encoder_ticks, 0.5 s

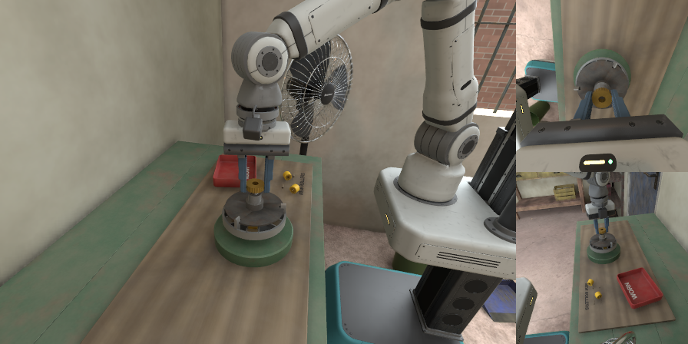R joints -36 25 94 1 61 -68, 502 323 145, -1 1 -100, 97 23 0, 34. Torso joints 397. Camera 416 734 413, 17 -85 -50, -98 -22 3
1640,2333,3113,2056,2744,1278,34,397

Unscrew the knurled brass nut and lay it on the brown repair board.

1641,2326,3118,2053,2740,1124,0,397
